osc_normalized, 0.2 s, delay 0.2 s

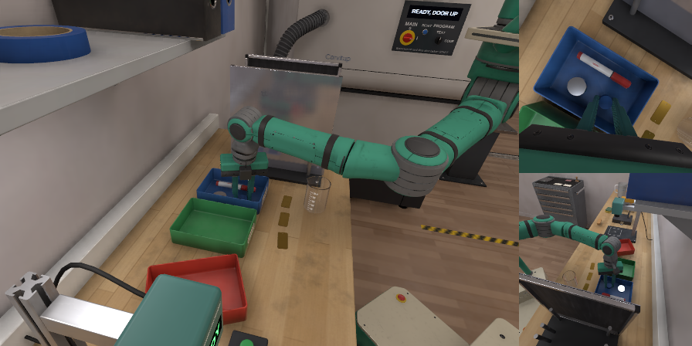R 354 632 21, 16 -7 -98, -38 -92 0, 31. Camera -270 986 588, 70 -46 -55, -53 -85 4

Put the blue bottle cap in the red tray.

[-0.001, 0.002, 0.047, 0.000, 0.000, 0.000, 1.00]
